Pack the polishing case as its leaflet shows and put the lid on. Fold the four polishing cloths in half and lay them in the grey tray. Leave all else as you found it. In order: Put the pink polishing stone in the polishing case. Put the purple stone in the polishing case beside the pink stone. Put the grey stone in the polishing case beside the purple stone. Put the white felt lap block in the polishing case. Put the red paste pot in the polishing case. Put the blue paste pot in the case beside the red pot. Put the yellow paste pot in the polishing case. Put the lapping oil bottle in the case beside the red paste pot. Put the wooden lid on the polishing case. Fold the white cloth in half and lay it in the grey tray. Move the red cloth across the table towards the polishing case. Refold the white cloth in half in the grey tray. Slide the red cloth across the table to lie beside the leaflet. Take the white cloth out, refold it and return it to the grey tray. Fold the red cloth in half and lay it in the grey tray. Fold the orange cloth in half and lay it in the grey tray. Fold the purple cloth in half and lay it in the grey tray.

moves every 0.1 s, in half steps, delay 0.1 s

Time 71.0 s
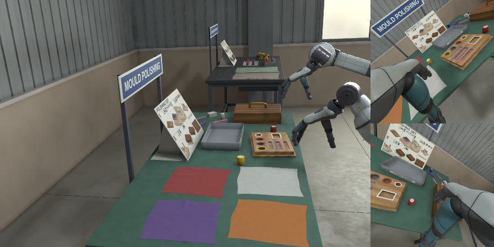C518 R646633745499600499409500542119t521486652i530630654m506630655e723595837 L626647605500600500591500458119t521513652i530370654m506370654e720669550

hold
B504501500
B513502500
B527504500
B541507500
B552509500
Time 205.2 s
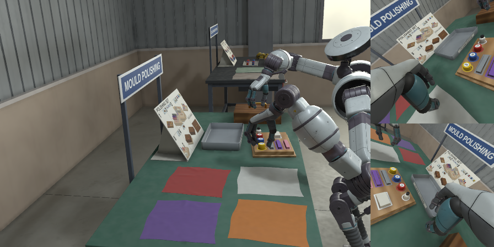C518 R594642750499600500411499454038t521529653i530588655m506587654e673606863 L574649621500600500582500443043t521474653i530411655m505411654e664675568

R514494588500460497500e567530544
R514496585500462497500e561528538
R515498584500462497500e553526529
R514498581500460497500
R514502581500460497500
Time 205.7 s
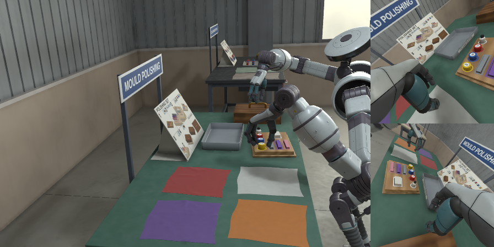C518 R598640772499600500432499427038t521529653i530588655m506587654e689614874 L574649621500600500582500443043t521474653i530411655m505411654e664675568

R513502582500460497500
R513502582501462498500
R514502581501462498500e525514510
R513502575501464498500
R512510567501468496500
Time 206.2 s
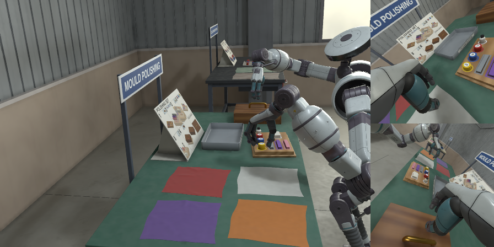C518 R601640792498600499460499409038t521529653i530588655m506587654e698621878 L574649621500600500582500443043t521474653i530411655m505411654e664674568

R510522556501472496500
R506534536502480497500
R503540519
R501536506501496498500
R500524500
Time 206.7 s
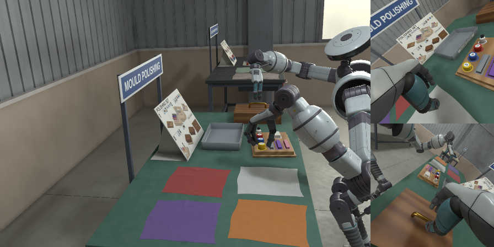C518 R603646804499600499479499402038t521529653i530588655m506587654e701625879 L574649621500600500582500443043t521474653i530411655m505411654e664674568

R500512500
hold
hold
hold
R498502499
R497506500e502494501
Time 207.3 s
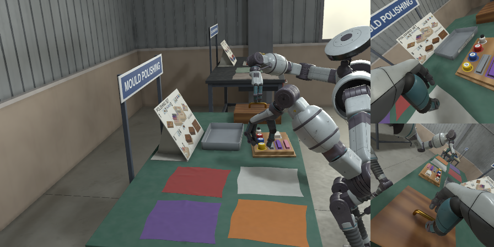C518 R604649805500600500480499402038t521529653i530588655m506587654e701627879 L574649621500600500582500443043t521474653i530411655m505411654e664674568

R496510502
R495512504
R494516501
R494520501
R497518500
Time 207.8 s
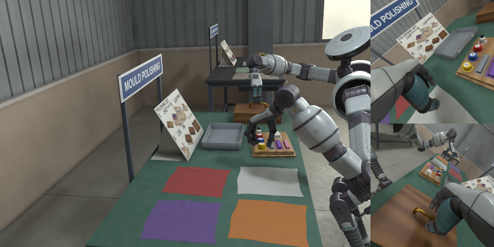C518 R602652805500600500480500402038t521529653i530588655m506587654e701627879 L574649621500600500582500443043t521474653i530411655m505411654e664674568

R499516502
R502512501
R502510501
R500506500
hold
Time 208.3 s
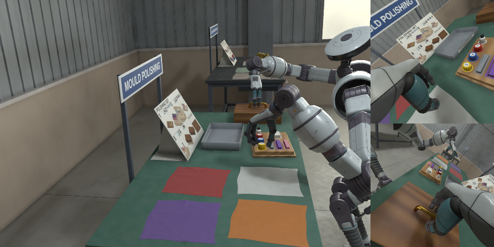C518 R602656805500600500479500402038t521529653i530588655m506587654e701629879 L574649621500600500582500443043t521474653i530411655m505411654e664674568

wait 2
Rt500505500i499496500m500497500
Rt500507500i499494500m500495500
Ri500494500
Rt500505500i500494500m500495500
Rt500505500i500494500m500495500
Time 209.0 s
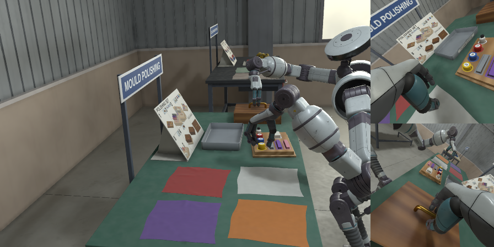C518 R602656805500600500479500402028t521535654i530582655m506583654e701629879 L574649621500600500582500443043t521474653i530411655m505411654e664674568

Rt500505500i500494500m500495500
Rt500505500i500494500m500495500
Rt500505500m500495500
Rt500505500i500499499m500495500
Rt500505500m500501500
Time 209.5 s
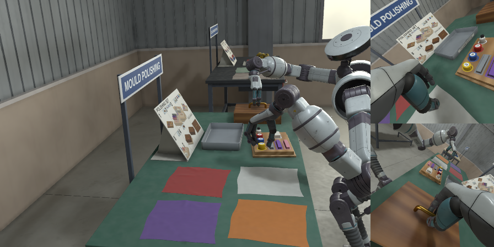C518 R602656805500600500480500402013t521542654i530575656m506576655e701629879 L574649621500600500582500443043t521474653i530411655m505411654e664674568

Rt500505499m500501499
Rt501512496i500490497m500494498
Rt503523491i499481494m501489496
Rt504532485i499474490m501485494
hold
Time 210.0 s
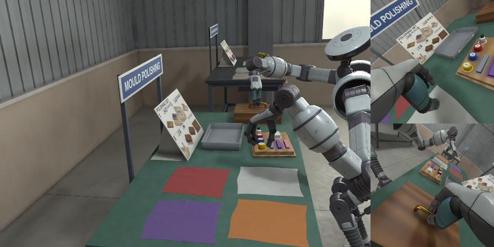C518 R602656805500600500480499402008t521546653i530574655m506575655e701629879 L574649621500600500582500443043t521474653i530411655m505411654e664674568

hold
R500494500
R500490500
R500482500
R500476500
R501468498
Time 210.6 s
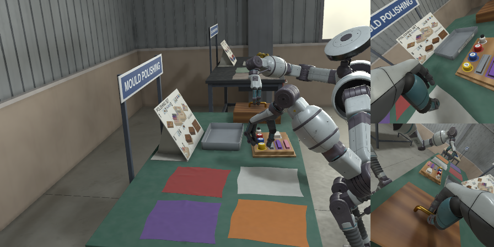C518 R602654805500600500480500402006t521546653i529573654m506573654e701629879 L574649621500600500582500443043t521474653i530411655m505411654e664674568

R501460498
R500452500e491476499
R500448500e491472499
R500448500e494474498
R501448498
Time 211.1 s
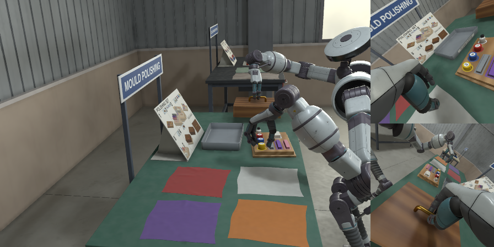C518 R602644805500600500480500402006t521546653i529573654m506573654e700625879 L574650621500600500582500443043t521474653i530411655m505411654e664675568

R500456500
R500466500
R500470500
R500476500
hold
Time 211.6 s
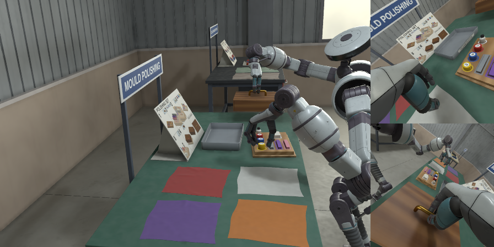C518 R602635805500600499480499402006t521546653i529573654m506573654e698621878 L574650621500600500582500443043t521474653i530411655m505411654e664674568

hold
R501496498
hold
hold
hold
R500496493500502500500
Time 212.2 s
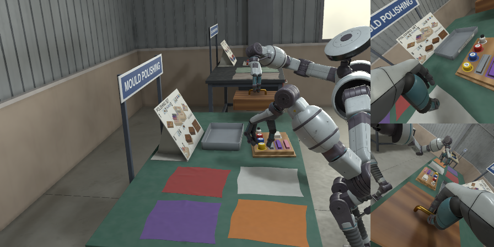C518 R602634805500600499480499402006t521546653i529573654m506573654e697620878 L574649621500600500582500443043t521474653i530411655m505411654e664674568

R499496487500506500500
R499494477500508500500
R500492468500510500500e500486500
R500490458500514500500
R500488451500516500500
